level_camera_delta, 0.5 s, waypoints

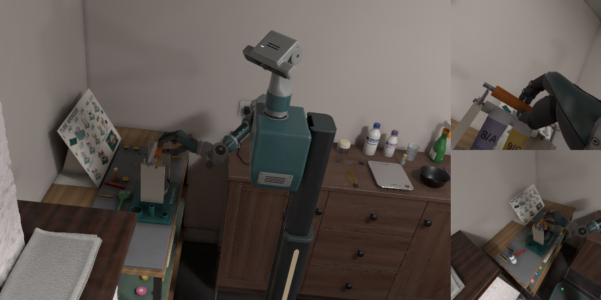R -150 928 1494, -90 43 3, -43 -90 3, 15, tips 15 31 124, 23 61 125, 7 61 125, -10 42 56, -22 42 51. Base. Camera 1194, 5 52 85, 99 -10 0

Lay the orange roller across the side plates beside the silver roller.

R501511502499502500485t502517495i499491497m499492496r500499501l500500500 B500500500
